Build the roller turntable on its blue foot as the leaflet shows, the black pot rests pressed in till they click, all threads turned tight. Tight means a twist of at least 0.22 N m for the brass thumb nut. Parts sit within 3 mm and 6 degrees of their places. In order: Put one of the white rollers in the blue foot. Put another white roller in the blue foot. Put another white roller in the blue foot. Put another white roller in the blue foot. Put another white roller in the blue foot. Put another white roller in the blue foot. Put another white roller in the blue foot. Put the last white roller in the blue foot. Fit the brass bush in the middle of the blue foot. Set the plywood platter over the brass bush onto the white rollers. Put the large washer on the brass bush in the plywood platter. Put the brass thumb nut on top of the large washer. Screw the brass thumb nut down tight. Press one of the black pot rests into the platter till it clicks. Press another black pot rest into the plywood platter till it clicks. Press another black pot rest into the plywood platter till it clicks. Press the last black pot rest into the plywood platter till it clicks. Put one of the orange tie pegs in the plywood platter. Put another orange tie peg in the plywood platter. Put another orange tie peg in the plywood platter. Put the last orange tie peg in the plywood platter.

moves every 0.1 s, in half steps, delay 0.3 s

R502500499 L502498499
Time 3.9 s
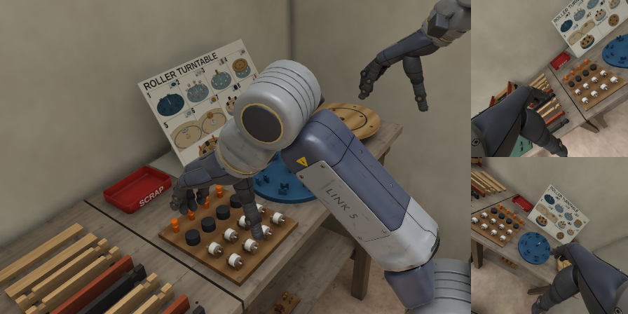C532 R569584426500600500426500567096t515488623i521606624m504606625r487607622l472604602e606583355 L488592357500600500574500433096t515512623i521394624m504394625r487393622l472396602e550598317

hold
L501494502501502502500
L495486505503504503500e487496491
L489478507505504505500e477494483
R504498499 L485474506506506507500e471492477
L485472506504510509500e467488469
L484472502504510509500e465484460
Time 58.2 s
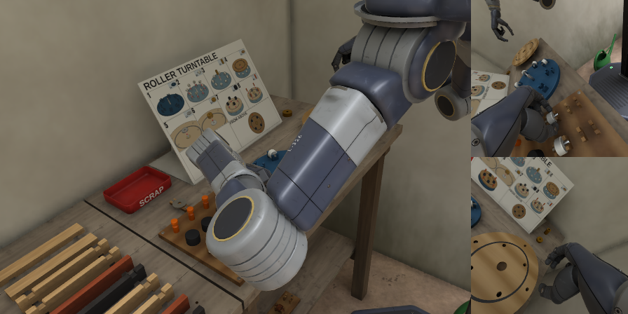C532 R578615538500600500413500550040t515520624i524574625m506574625r490540566l479539560e633613479 L500645424500600500436500423012t515472624i515433625m507457574r490460566l478461559e499581333

Lt500492498i500502499m500500497r500500497l501500498
Lt500491498i500502499
Li500503499m500500497r500500497l500500497
Lt501494499m500500497r500500497
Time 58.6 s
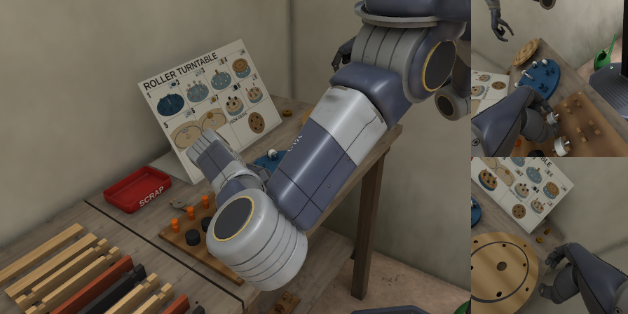C532 R578615538500600500413500550040t515520624i524574625m506574625r490540566l479539560e633613479 L500645425500600500436500423012t515473625i515437625m507457574r490460566l478461559e499581333

Li501504499m500500497r500499498l500499498
Lr500499498
L502496499
L502480499
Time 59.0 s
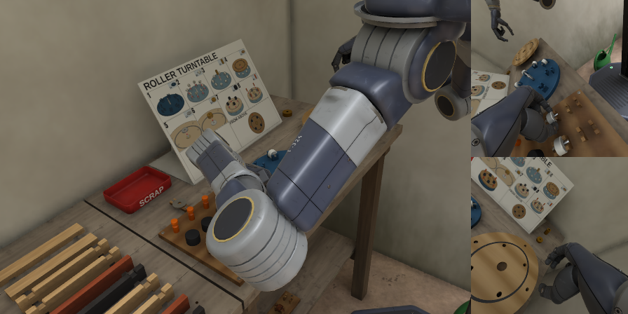C532 R578615538500600500413500550040t515520624i524574625m506574625r490540566l479539560e633613479 L500645424500600500436500423010t515471624i515436625m507457569r490460562l478461556e499581333

L503464505500498500500
L504460530500492500500
L504466561498486501500
L506480594498478501500e456498567
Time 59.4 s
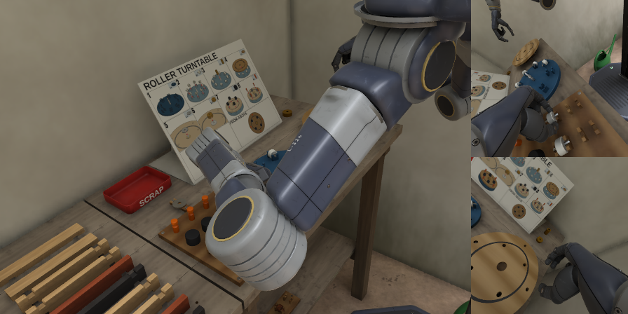C532 R578615538500600500413500550040t515520624i524574625m506574625r490540566l479539560e633613479 L500643425500600500436500423010t515471624i516436625m507457568r490459560l478460555e499581333

L507494614500470500500e456504586
L509498622502468499500e463508596
L509498620502470501500
L508498601502474501500
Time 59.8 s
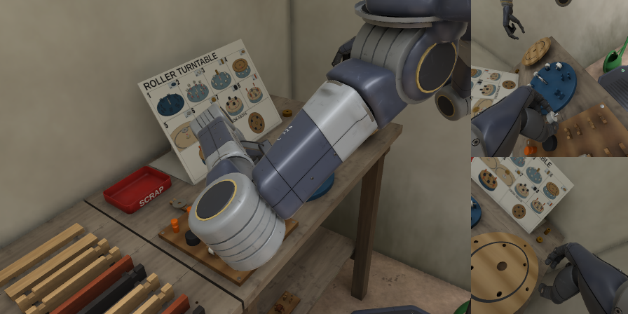C532 R578615538500600500413500550040t515520624i524574625m506574625r490540566l479539560e633613479 L501636437500600499444499417010t515471624i516436625m507457568r490459560l478460555e492579342

L507502581502478501500
L503510551502486501500
L502518522501494502500
L499514504
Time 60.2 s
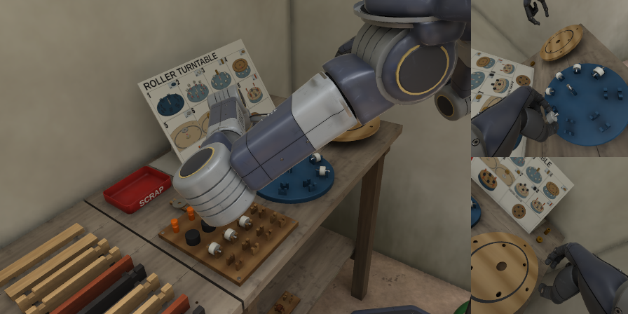C532 R578615538500600500413500550040t515520624i524574625m506574625r490540566l479539560e633613479 L502636463500600499464500407010t515471624i516436625m507457568r490459560l478460555e485581363

hold
hold
hold
hold
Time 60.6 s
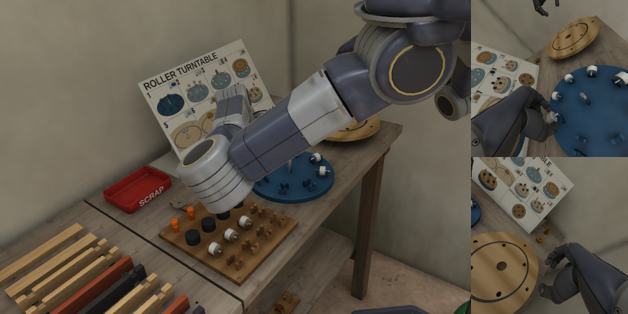C532 R578615538500600500413500550040t515520624i524574625m506574625r490540566l479539560e633613479 L503639470500600500470499405010t515471624i516436625m507457568r490459560l478460555e486582369

hold
L501512498502496501500
L501524498503494503500
L501524498e504506501
L499518498501500502500
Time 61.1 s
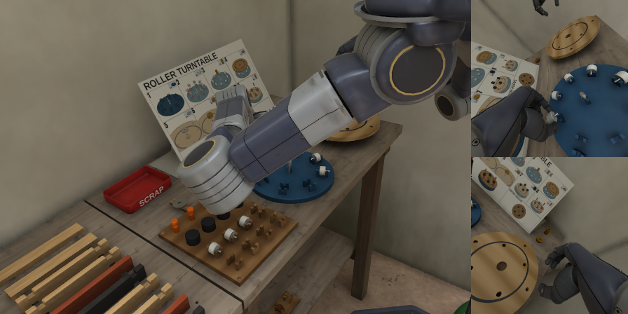C532 R578615538500600500413500550040t515520624i524574625m506574625r490540566l479539560e633613479 L503639470499600500471500404010t515471624i516436625m507457568r490459560l478460555e486582369

L499510498501500502500
hold
hold
Lt500496499i500503499r500499499
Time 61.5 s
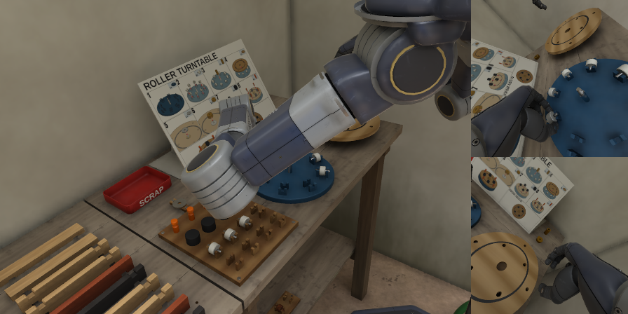C532 R578615538500600500413500550040t515520624i524574625m506574625r490540566l479539560e633613479 L503644470498600501472500404010t515471624i516436625m507457568r490459560l478460555e487584369

Lt500499500i500501500r500499500
Lt500501500i500499500r500501500
Lt500502500i500498500r500501500
Lt500503500i500497500
hold
Lt500503500m500500502r500500502l500500501
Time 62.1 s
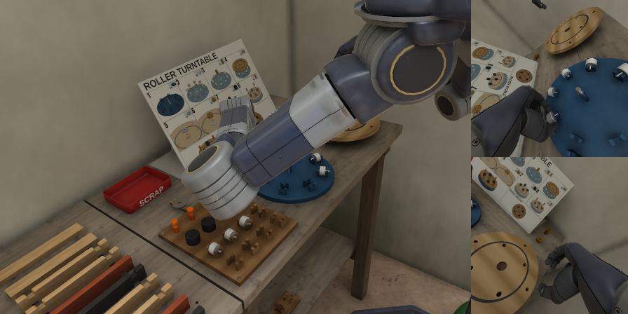C532 R578615538500600500413500550040t515520624i524574625m506574625r490540566l479539560e633613479 L503645470497600501473500404012t515472624i515434625m507457568r490460560l478460555e487584368

Li500499500m500500504r500499503l500501503
L502496499m500500505r500499503l501502503
L502480499m500500502r500500502l501501503
L501464496t500502500i499497500m499500502r500500502
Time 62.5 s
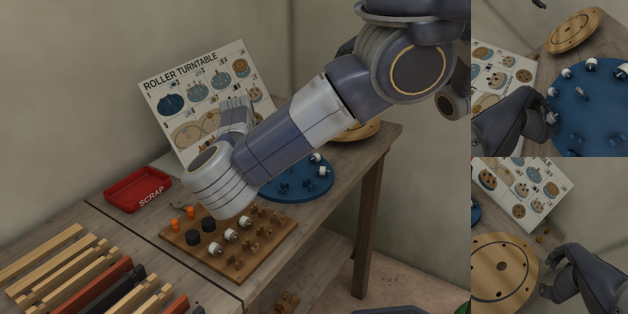C532 R578615538500600500413500550040t515520624i524574625m506574625r490540566l479539560e633613479 L503645470497600501473500404017t515476624i515432625m507457570r490460562l478460556e487584368

L498458478500504500500r500500502
L493462458500510500500t500502500i500498500r500500502l500500501
L487478425499516498500
L481492395498522499500e514488412
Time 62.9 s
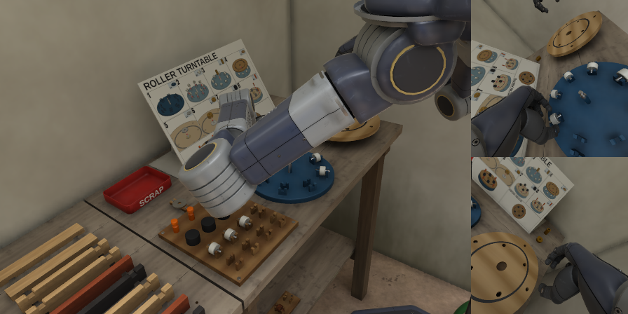C532 R578615538500600500413500550040t515520624i524574625m506574625r490540566l479539560e633613479 L503640469497600501472500404019t515477624i515430625m506457573r490459565l479461559e486583368

L477498380498526499500e524486403
L478500376499528498500e532486403
L480500375499528498500
L479498379498526499500
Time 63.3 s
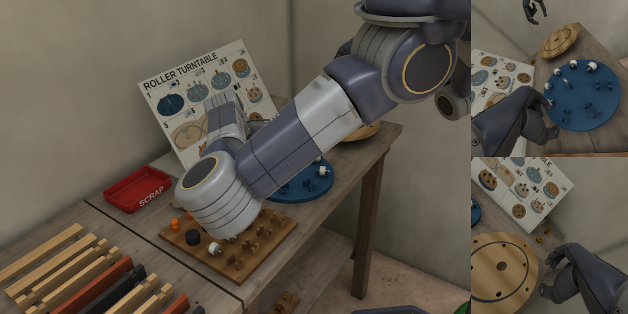C532 R578615538500600500413500550040t515520624i524574625m506574625r490540566l479539560e633613479 L498635448498600501457500410021t515478624i515428625m506457574r490459566l479461560e489579348

L481498395497524497500
L486502417497520497500e526486458
L490510447498512499500e515490478
L495518472e508500492
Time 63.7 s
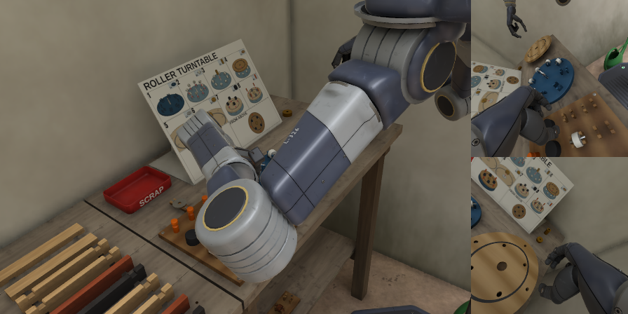C532 R578615538500600500413500550040t515520624i524574625m506574625r490540566l479539560e633613479 L494635425499600501442500418021t515478624i515428625m506457574r490459566l479461560e496577333

L499514490500502500500
hold
hold
L502514499498500501500
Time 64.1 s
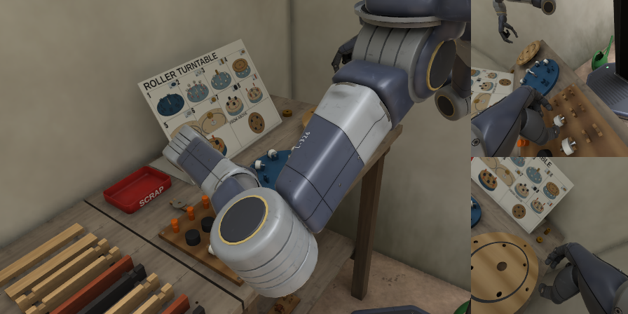C532 R578615538500600500413500550040t515520624i524574625m506574625r490540566l479539560e633613479 L492638415500600500436500423021t515478624i515428625m506457574r490459566l479461560e501576327

L500530500
L500532500
L502526499t500495500i499503500
Li500510500
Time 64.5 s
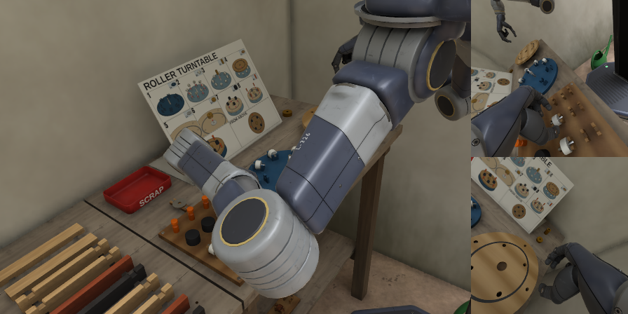C532 R578615538500600500413500550040t515520624i524574625m506574625r490540566l479539560e633613479 L492640415500600500436500423021t515478624i515428625m506457574r490459566l479461560e501577327

L504502499t500495500i500504500
Lt500496500i500505500
L502500499t500496500i500503500
Lt500499500i500501500
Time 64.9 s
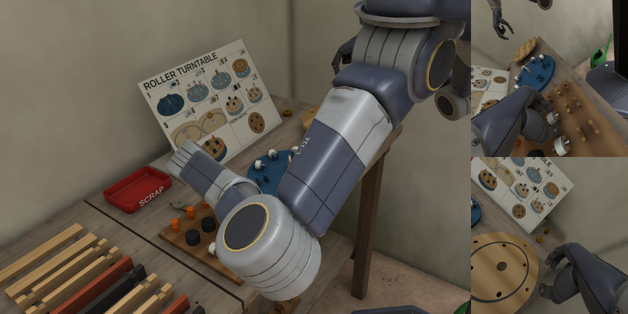C532 R578615538500600500413500550040t515520624i524574625m506574625r490540566l479539560e633613479 L492645415500600500436500423014t515474624i515434626m506457574r490459566l479461560e502580328

Lt500496499i500504499m500499499r500500498l500500498
Lm500500497r500500497
Lt501494499i501506499l501500497
Lm500500497r500500497
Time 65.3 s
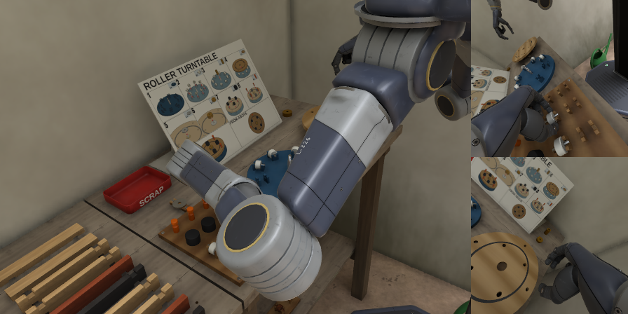C532 R578615538500600500413500550040t515520624i524574625m506574625r490540566l479539560e633613479 L492645415500600500436500423011t515472625i515436626m506457573r490459566l479461559e502580328

Lm500500497r500500497l501499498
Lt500494499l500499498
Lm500500498r500499498
L501496498
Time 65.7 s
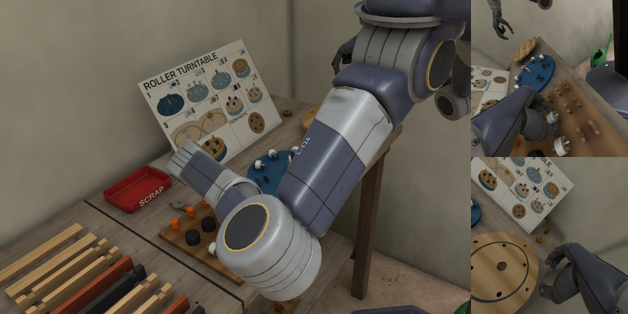C532 R578615538500600500413500550040t515520624i524574625m506574625r490540566l479539560e633613479 L492645415500600500436500423011t515472625i516437626m506457570r490459562l479461556e502580328

L502484499
L505470503
L520460511500504500500e484480502
L538460525500510500500
L562476546500518500500
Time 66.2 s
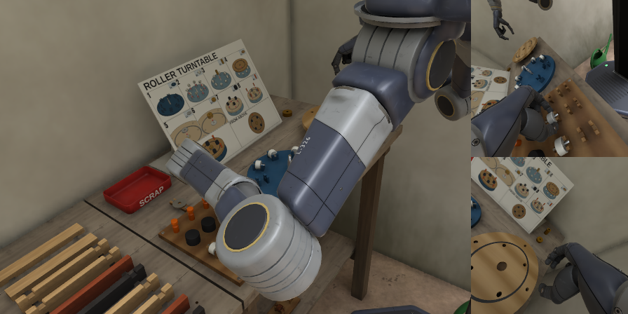C532 R578615538500600500413500550040t515520624i524574625m506574625r490540566l479539560e633613479 L492643415500600500436500423010t515472625i516437626m506456568r490459560l479460555e502579328

L582492559500522500500
L591498565500524500500e461510566
L593500564500526500500e460510577
L591500563502524499500e466514583
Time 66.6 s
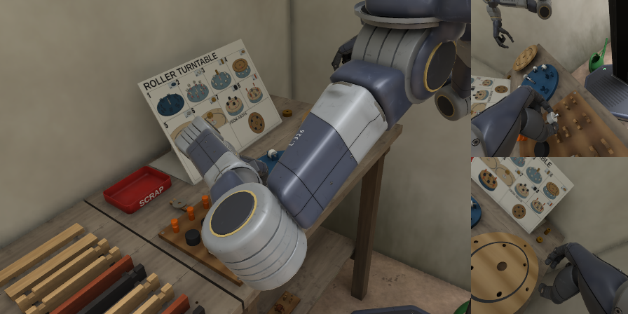C532 R578615538500600500413500550040t515520624i524574625m506574625r490540566l479539560e633613479 L500636421500600500430500429010t515472625i516437626m506456568r490459560l479460555e498577331

L586498560502522499500e471514588
L571498552502520499500
L555502537500516500500
L532510520500508500500
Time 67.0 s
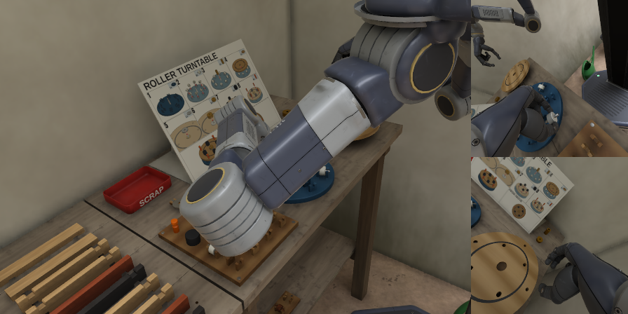C532 R578615538500600500413500550040t515520624i524574625m506574625r490540566l479539560e633613479 L520636435500600499418500443010t515472625i516437626m506456568r490459560l479460555e489579347

L515516509
L504512501
L501504498502500499500
hold
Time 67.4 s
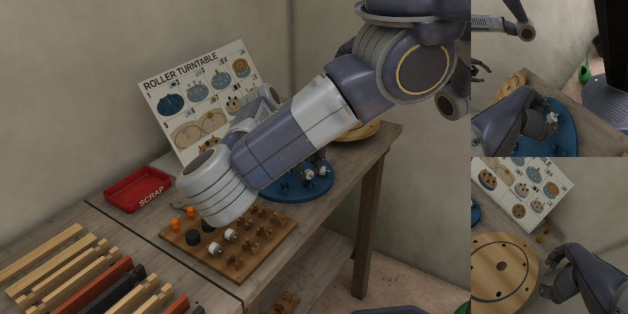C532 R578615538500600500413500550040t515520624i524574625m506574625r490540566l479539560e633613479 L532637444500600499412499453010t515472625i516437626m506456568r490459560l479460555e486582362

hold
L500500500
L500504500
L500514500
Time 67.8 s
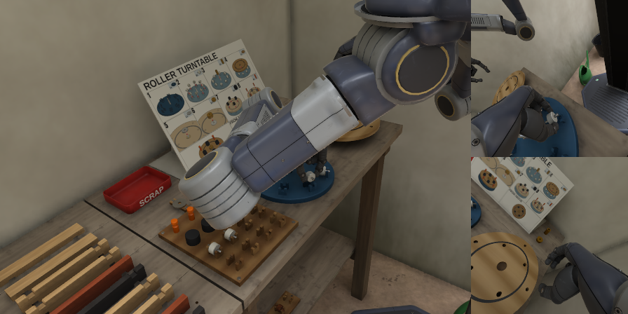C532 R578615538500600500413500550040t515520624i524574625m506574625r490540566l479539560e633613479 L533639445500600500412500453010t515472625i516437626m506456568r490459560l479460555e487583362

L501522498t502494498
L501522498
L499516498
L500508500
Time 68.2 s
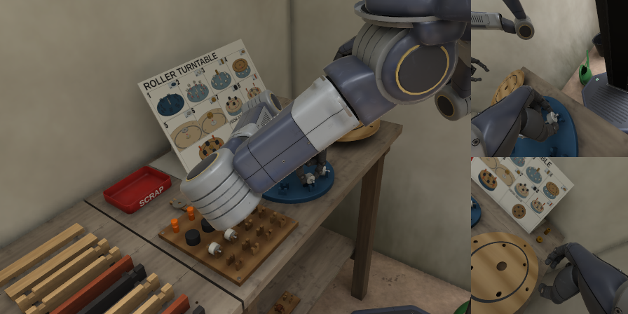C532 R578615538500600500413500550040t515520624i524574625m506574625r490540566l479539560e633613479 L533641445500600500412500453010t515472625i516437626m506456568r490459560l479460555e487584362

L502502499
hold
hold
L501500498t500497499i500502499
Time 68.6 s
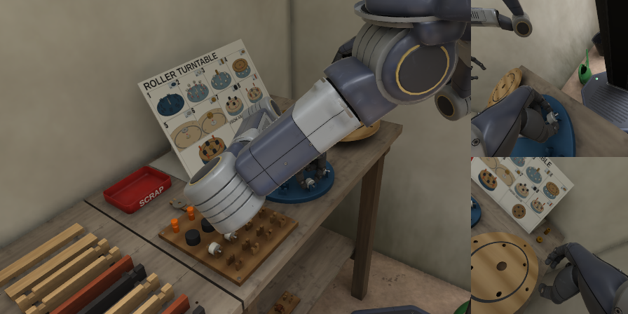C532 R578615538500600500413500550040t515520624i524574625m506574625r490540566l479539560e633613479 L533644445500600500412500453010t516472624i516437626m506456568r490459560l479460555e488585362

Lt500499500i500501500
Lt500501500i500499500
Lt500503500i500497500
Lt500504500i500496500
Lt500504500i500496500
Lt500501500i500497500m500500502r500500502l500500502
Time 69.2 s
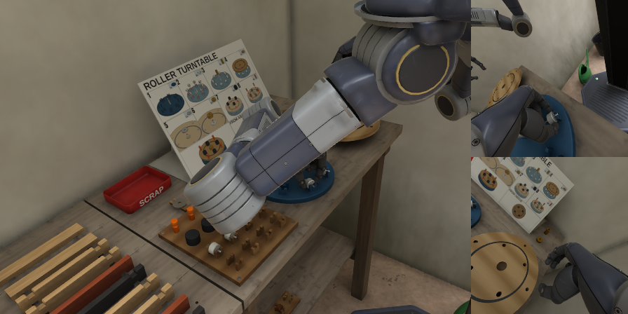C532 R578615538500600500413500550040t515520624i524574625m506574625r490540566l479539560e633613479 L533644445500600500412500453012t516473624i516435626m506456568r490459560l479460555e488585362

Lm500500505l500501502
L502490499i499499500m500500505l500501503
L502474499m500500503r499500502
L494462493501498502500t499502500i499498499m500500502l500500502e488480493
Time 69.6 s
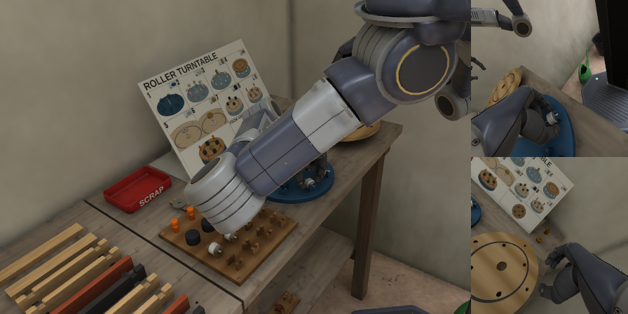C532 R578615538500600500413500550040t515520624i524574625m506574625r490540566l479539560e633613479 L533644445500600500412500453018t516476624i516431626m506457569r491459561l479460556e489585362

L483460484501496502500r500500502e489476480
L465468468500492500500i500499500r500500502l500500501e499480455
L439484450500486500500t500501500e512484427
L423496433499482498500r500501501e524484411
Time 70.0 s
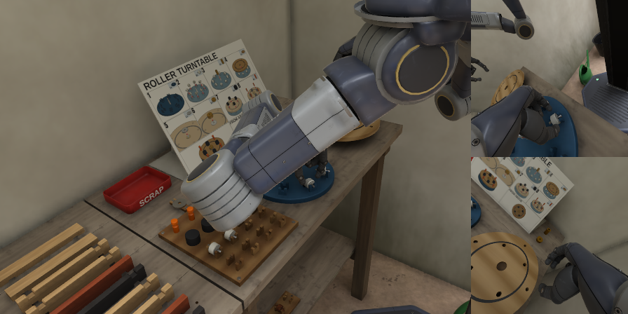C532 R578615538500600500413500550040t515520624i524574625m506574625r490540566l479539560e633613479 L532640445499600500412500453018t516476624i515430626m506457573r490459563l478461558e487583361

L414500425499480498500r500501501e532482409
L410500424500480500500e536482416
L408500425498480501500e537484428
L410498426498480501500e536484441
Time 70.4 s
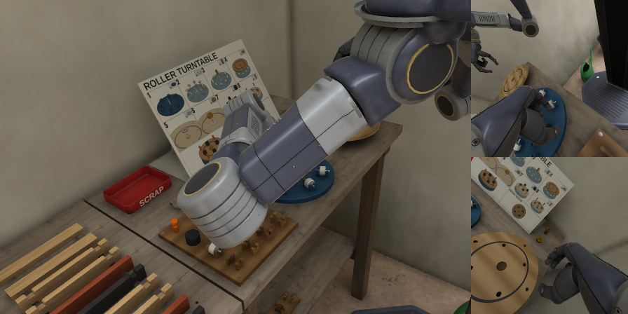C532 R578615538500600500413500550040t515520624i524574625m506574625r490540566l479539560e633613479 L520635435500600500417500444021t515478624i515428626m506457574r490459565l478461559e490579346

L413498428500480500500e532484450
L423500435500482500500e524486465
L436500446498486501500
L455504464499490502500
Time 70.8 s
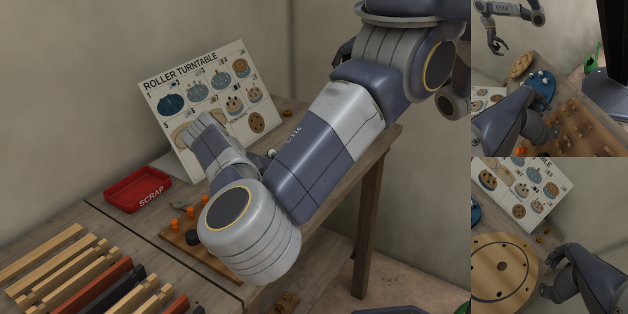C532 R578615538500600500413500550040t515520624i524574625m506574625r490540566l479539560e633613479 L500635418500600500427500432021t515478624i515428626m506457574r490460566l478461559e498576329

L478514481
L494514491500498500500
hold
L502500499
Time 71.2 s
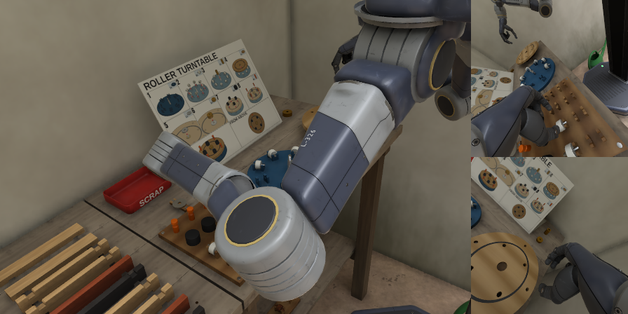C532 R578615538500600500413500550040t515520624i524574625m506574625r490540566l479539560e633613479 L485636406500600500435500424021t515478624i515428626m506457574r490460566l478461559e503574323

hold
hold
L502516499
L502532501
L502532501
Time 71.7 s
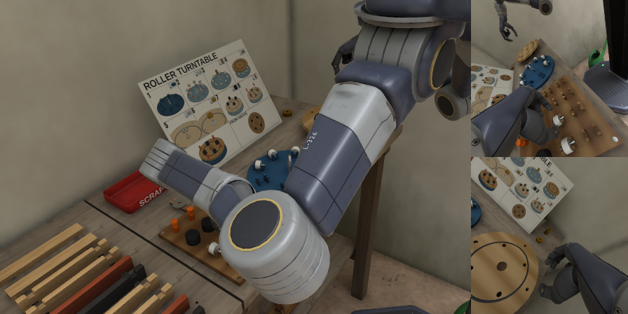C532 R578615538500600500413500550040t515520624i524574625m506574625r490540566l479539560e633613479 L484638405500600500436500423021t515478624i515428626m506457574r490460566l478461559e504575323

L502524499t500496500i500505500
L502514499t500490500i500506500
Lt500496500i500506500
Lt500496500i500506500
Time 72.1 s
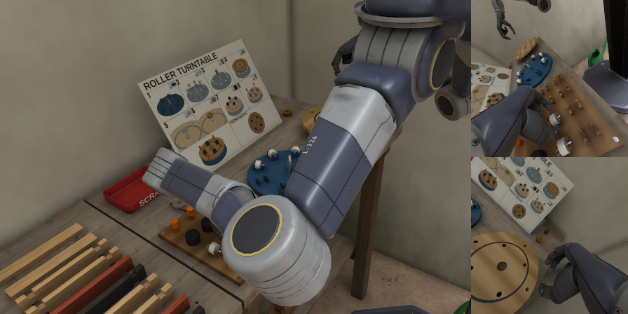C532 R578615538500600500413500550040t515520624i524574625m506574625r490540566l479539560e633613479 L484643405500600500436500423021t515478624i515428626m506457574r490460566l478461559e504577324

Lt500498499i500503499l501500500
Lt500495499i500504499m500500498r500500498l501499498
Lt500494499i500505499m500500497r500500497
Lm500500497r500500497l500500497
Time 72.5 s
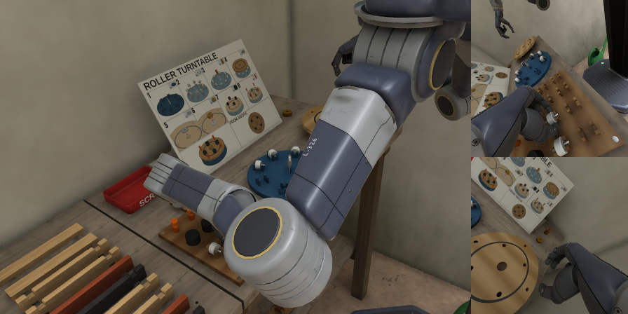C532 R578615538500600500413500550040t515520624i524574625m506574625r490540566l479539560e633613479 L484645405500600500436500423012t515473624i515435626m506457574r490460566l478461559e505578325

Lm500500497r500500497l500500498
Lm500500497l500499498
Lr500499498
L502496499m500500498
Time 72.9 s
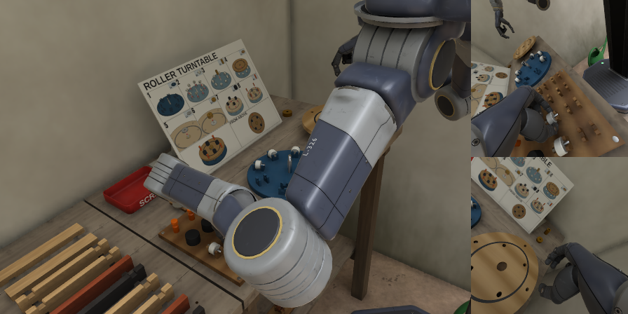C532 R578615538500600500413500550040t515520624i524574625m506574625r490540566l479539560e633613479 L484645405500600500436500423011t515472624i515437626m506457571r490460563l479461556e505578325

L502482499e493486498
L503468503498498501500
L510462522500484500500
L520462544500468500500
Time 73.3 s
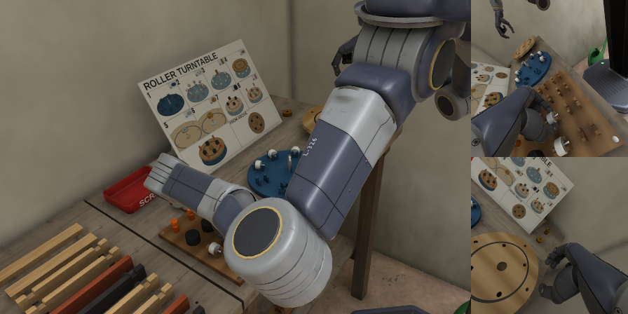C532 R578615538500600500413500550040t515520624i524574625m506574625r490540566l479539560e633613479 L484645405500600500436500423011t515472625i515437626m506456568r490459561l478459555e505578325

L530478569499452502500
L538494589501438502500
L544498598502432499500e508550529
L544498598502432499500e525588549
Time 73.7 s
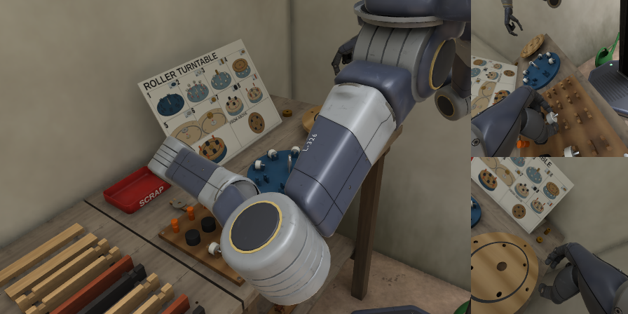C532 R578615538500600500413500550040t515520624i524574625m506574625r490540566l479539560e633613479 L486637410500600500446500416011t515472624i515437626m506456567r490459560l478459555e504576323

L542498598501432502500e529600571
L543498600501430502500e527598594
L538498591502434501500
L530500575502444501500
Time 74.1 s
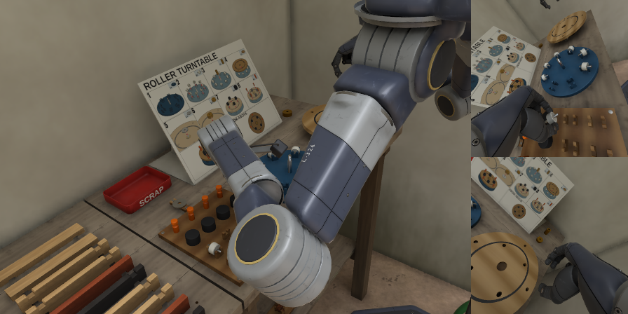C532 R578615538500600500413500550040t515520624i524574625m506574625r490540566l479539560e633613479 L495637431500600499491499400011t515472624i515437626m506456567r490459560l478459555e506587330

L521508550500462500500
L514518523500482500500
L505516505501494502500
L502508499
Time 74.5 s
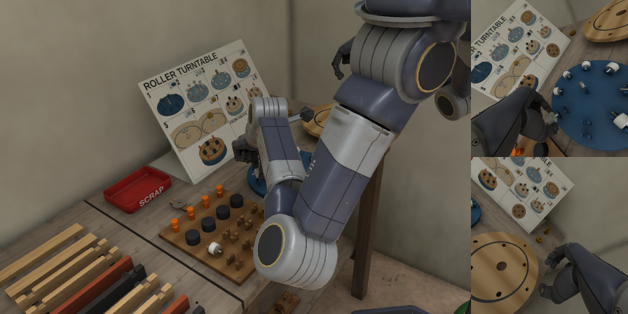C532 R578615538500600500413500550040t515520624i524574625m506574625r490540566l479539560e633613479 L503636451500600500538500408011t515472624i515437626m506456567r490459560l478459555e512605351

hold
L501500498500500500500
hold
hold
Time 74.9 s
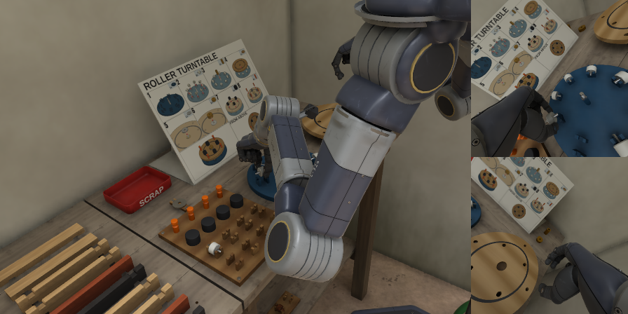C532 R578615538500600500413500550040t515520624i524574625m506574625r490540566l479539560e633613479 L504639454500600500546500411011t515472624i515437626m506456567r490459560l478459555e515608355

L501502498
L501510498
L499520498
L499522498
L501520498
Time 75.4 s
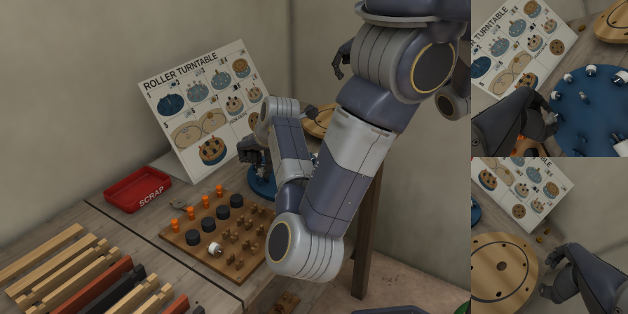C532 R578615538500600500413500550040t515520624i524574625m506574625r490540566l479539560e633613479 L504640454500600500546500411011t515472624i515437626m506456567r490459560l478459555e516608355

L501512498
hold
hold
hold
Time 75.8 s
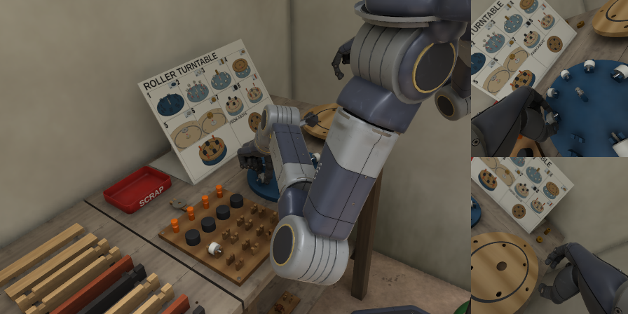C532 R578615538500600500413500550040t515520624i524574625m506574625r490540566l479539560e633613479 L504645454500600500546500411011t515472624i515437626m506456567r490459560l478459555e517609354

hold
L499502498
L499502496
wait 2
Lt501495499l500500499
Lt500498499i500502499
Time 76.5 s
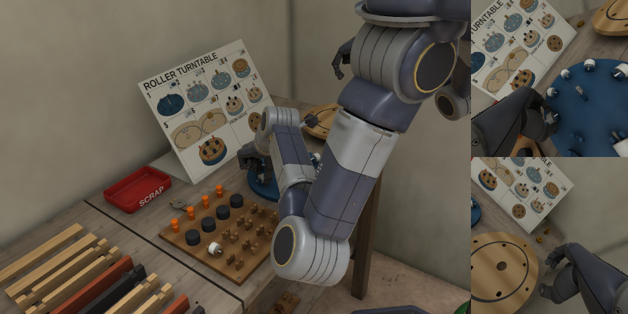C532 R578615538500600500413500550040t515520624i524574625m506574625r490540566l479539560e633613479 L504645454500600500546500411011t515472624i515437626m506456567r490459560l478459555e517609353

Lt499500500i500499500l500500501
Lt500502500i500498500l500500501
Lt500503500i500497500
Lt500504500i500496500
Li500495500m500500502r500500502l501500501
Lt500501500i500497500m500501503l501501503
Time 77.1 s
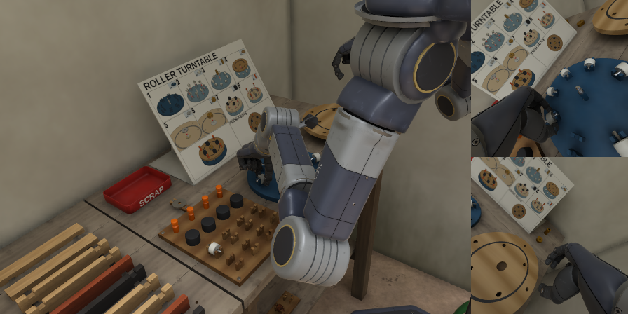C532 R578615538500600500413500550040t515520624i524574625m506574625r490540566l479539560e633613479 L504645454500600500546500411013t515473624i515435626m506456567r490459560l478459555e517609353

Li500499500m500501504r500500502
L502488499m500501503r500500502l500501503
L502472499t501501500m500500502r500500502
L497460490500504500500t501502500i500498500m500499502r500500502
